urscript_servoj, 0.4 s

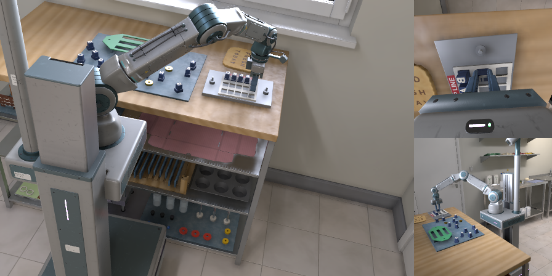R joints 63 55 31 70 -28 63 -121, 499 -466 40, 0 0 -100, -100 -1 0, 20. Torso joints 499. Base. Camera -948 -418 971, 76 5 -65, 17 -98 11
servoj([1.0977, 0.9521, 0.5327, 1.2143, -0.4860, 1.0973, -2.1098])
rq_move(209)
set_torso([0.499])
set_base([0.000, 0.000, 0.0000])

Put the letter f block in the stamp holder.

rq_move(177)
